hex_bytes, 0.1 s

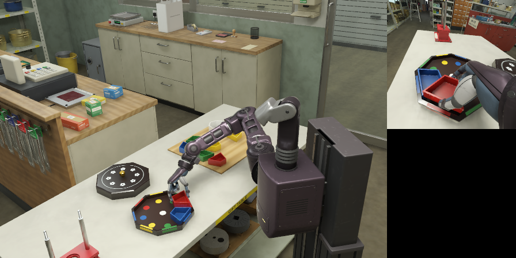R -106 951 1260, 16 87 -47, -96 3 -29, 37, tips 12 5 105, 12 71 105, 5 38 53, -9 35 47, -18 35 43. Base. Camera 1013, -2 46 89, 100 5 0

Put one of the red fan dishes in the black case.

7E87EB83D800800800BB9800800800800800800800800800800800800800800800800800800
